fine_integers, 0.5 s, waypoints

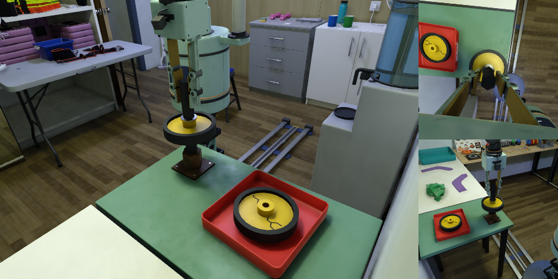R 456 355 247, 0 0 -100, -7 -100 0, 46. Camera 979 869 553, -65 -55 -53, -62 78 -5
45573,35485,24686,31373,-1045,-34,4625

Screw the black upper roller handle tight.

45574,35489,24686,31369,-1134,-32,34
